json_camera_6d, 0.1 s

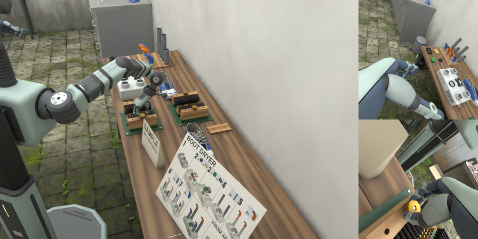R -189 -22 1521, -1 82 58, -84 31 -44, 20, tips 13 21 104, 19 52 105, 5 55 105, -8 36 47. L -795 -446 1493, 90 30 30, 25 22 -94, 81, tips 13 10 103, 18 -89 104, 3 -89 105, -11 -90 102. Base. Camera 967, 1 -81 -59
{"right": {"position": [-0.189, -0.022, 1.521], "rotation": [0.538, 0.489, -0.687, -0.843, 0.306, -0.443], "gripper": 0.020, "thumb": [0.013, 0.021, 0.104], "index": [0.019, 0.052, 0.105], "middle": [0.005, 0.055, 0.105], "ring": [-0.008, 0.036, 0.047]}, "left": {"position": [-0.795, -0.446, 1.493], "rotation": [0.350, -0.928, -0.124, 0.245, 0.219, -0.944], "gripper": 0.081, "thumb": [0.013, 0.010, 0.103], "index": [0.018, -0.089, 0.104], "middle": [0.003, -0.089, 0.105], "ring": [-0.011, -0.090, 0.102]}, "base": [0.000, 0.000, 0.000]}

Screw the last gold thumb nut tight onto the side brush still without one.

{"right": {"position": [-0.189, -0.024, 1.523], "rotation": [0.589, 0.474, -0.655, -0.808, 0.340, -0.481], "gripper": 0.007, "thumb": [0.012, 0.021, 0.104], "index": [0.018, 0.052, 0.105], "middle": [0.005, 0.056, 0.105], "ring": [-0.008, 0.036, 0.047]}, "left": {"position": [-0.795, -0.446, 1.492], "rotation": [0.350, -0.929, -0.124, 0.245, 0.219, -0.945], "gripper": 0.081, "thumb": [0.013, 0.010, 0.103], "index": [0.018, -0.089, 0.104], "middle": [0.003, -0.089, 0.105], "ring": [-0.011, -0.090, 0.102]}, "base": [0.000, 0.000, 0.000]}
